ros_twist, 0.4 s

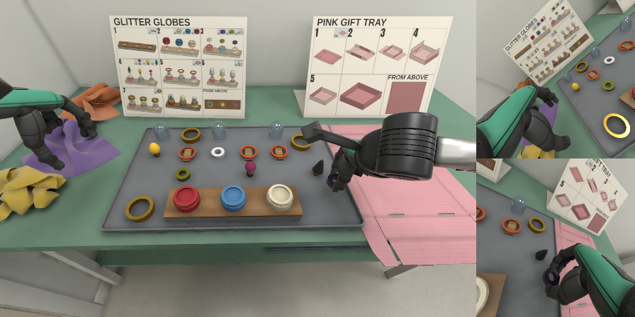R 444 -220 63, 0 0 -100, 91 -41 0, 30, tips 15 24 124, 24 69 126, 6 69 125, -10 40 59, -21 40 54. L 443 300 165, 0 0 -100, -99 11 0, 68, tips 15 -5 124, 24 -89 126, 6 -88 126, -10 -41 66, -22 -39 60. Base. Head 0 35. Camera 179 0 417, 68 0 -74, 0 -100 0

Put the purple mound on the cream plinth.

right_twist: {linear: {x: -0.005, y: 0.014, z: 0.006}, angular: {x: 0.00, y: 0.00, z: -0.03}}
right_gripper: {position: 0.016}
right_thumb: {thumb_x: 0.000, thumb_y: 0.000, thumb_z: 0.000}
right_index: {index_x: 0.000, index_y: 0.000, index_z: 0.000}
right_middle: {middle_x: 0.000, middle_y: 0.000, middle_z: 0.000}
right_ring: {ring_x: -0.001, ring_y: 0.003, ring_z: -0.006}
right_little: {little_x: -0.001, little_y: 0.002, little_z: -0.003}
left_twist: {linear: {x: 0.000, y: 0.000, z: 0.000}, angular: {x: 0.00, y: 0.00, z: 0.00}}
left_gripper: {position: 0.068}
left_thumb: {thumb_x: 0.000, thumb_y: 0.000, thumb_z: 0.000}
left_index: {index_x: 0.000, index_y: 0.000, index_z: 0.000}
left_middle: {middle_x: 0.000, middle_y: 0.000, middle_z: 0.000}
left_ring: {ring_x: 0.000, ring_y: 0.000, ring_z: 0.000}
left_little: {little_x: 0.000, little_y: 0.000, little_z: 0.000}
cmd_vel: {linear: {x: 0.000, y: 0.000}, angular: {z: 0.000}}
head: {pan: 0.00, tilt: 0.00}
